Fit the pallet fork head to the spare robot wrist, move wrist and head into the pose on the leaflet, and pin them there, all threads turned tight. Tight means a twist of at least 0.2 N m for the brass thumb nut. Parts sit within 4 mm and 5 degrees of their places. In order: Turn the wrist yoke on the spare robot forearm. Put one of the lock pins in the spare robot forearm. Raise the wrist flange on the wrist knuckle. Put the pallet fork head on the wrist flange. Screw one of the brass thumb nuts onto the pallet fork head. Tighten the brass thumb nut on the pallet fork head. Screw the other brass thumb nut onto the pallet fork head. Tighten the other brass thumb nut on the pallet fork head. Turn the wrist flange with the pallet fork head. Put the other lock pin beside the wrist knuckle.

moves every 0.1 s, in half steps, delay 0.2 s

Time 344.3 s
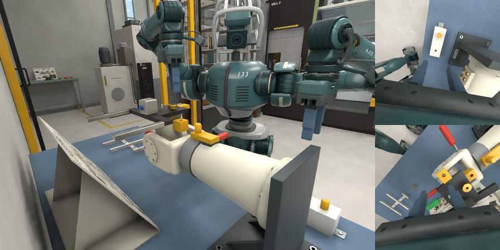C518 R485522408500600501528501404048e456474476 L569544359499600500426500433044e633516386

R501518562502462500500e469506541
R501516562502462500500
R502516560500462500500
R502518560500462500500
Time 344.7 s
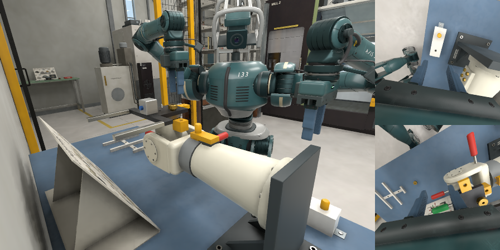C518 R486526421500600500553500415048e449475486 L569544359499600500426500433044e633516386

R500518557502464500500
R497520553502464500500
R492526547502462500500
R488532540500462500500
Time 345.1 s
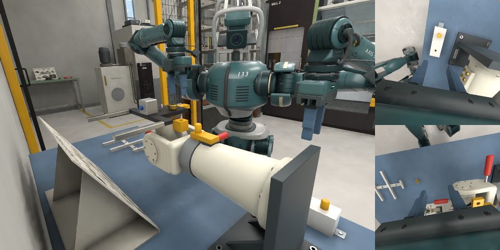C518 R486530433499600500574501433048e442478494 L569544359499600500426500433044e633516386

R483534531500462500500
R477538524500462500500
R472544517502462500500e477530520
R469548512502464500500
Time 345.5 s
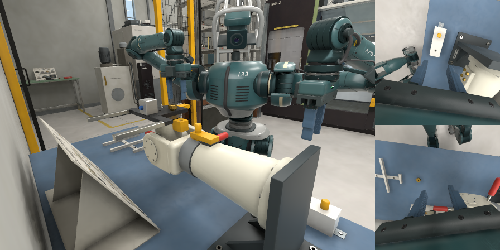C518 R483537443499600500591501459048e435486501 L569544359499600500426500433044e633516386

R466550507500464500500
R464552505500462500500
R463552502500462500500
R463552502500462500500
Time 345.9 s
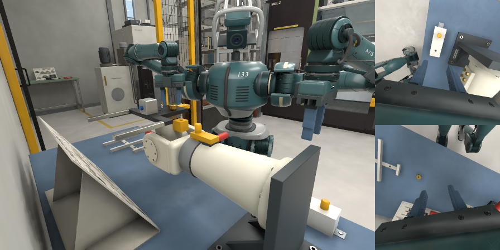C518 R478546445499600500598501482048e431491503 L569544359499600500426500433044e633516386

R462552504500464500500
R462552504500464500500
R465552503500462502500
R465552503500462502500
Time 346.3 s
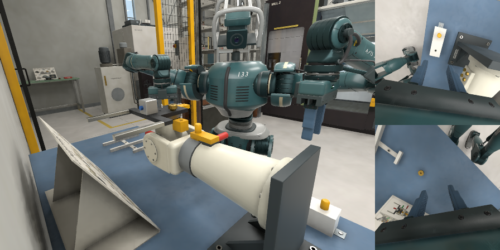C518 R470557446500600500599500510048e427500507 L569544359499600500426500433044e633516386

R462552504500462500500e492526521
R462552504500462500500
R463552502500462500500
R465552503500462500500
